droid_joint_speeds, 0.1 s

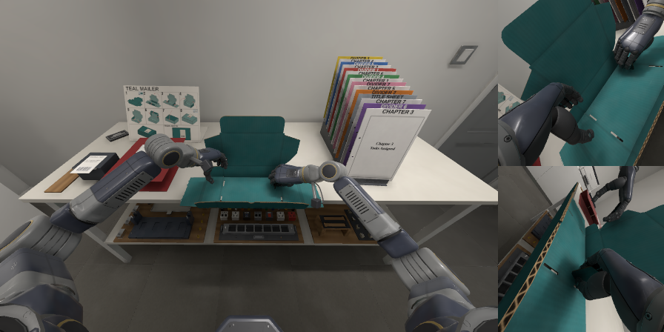R joints 46 55 -69 81 84 -56 -70, 588 -118 815, 46 14 -88, 14 96 23, 0, tips 17 46 120, 20 59 124, 4 59 124, -13 57 121, -28 59 109. L joints 46 72 -72 97 63 -64 17, 560 118 906, 13 -12 -98, -85 49 -17, 62, tips 15 -10 125, 21 -86 125, 4 -88 125, -12 -86 122, -27 -87 110. Torso joints 461. Base. Head 0 41. Camera 112 1 1331, 75 0 -66, 0 -100 0

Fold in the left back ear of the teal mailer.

[0.00, 0.00, 0.00, 0.00, 0.00, 0.00, 0.00, 1.00, 0.000, 0.000, 0.000, 0.000, 0.000, 0.000, 0.000, 0.000, 0.000, 0.000, 0.000, 0.000, 0.000, 0.000, 0.000, 0.40, -0.20, 0.40, -0.66, 1.46, -0.08, -2.41, 0.38, 0.000, 0.090, 0.010, 0.000, -0.029, 0.000, 0.000, -0.016, 0.010, 0.000, 0.000, 0.000, 0.000, 0.000, 0.000, 0.000, 0.000, 0.000, 0.00, 0.00, 0.00]
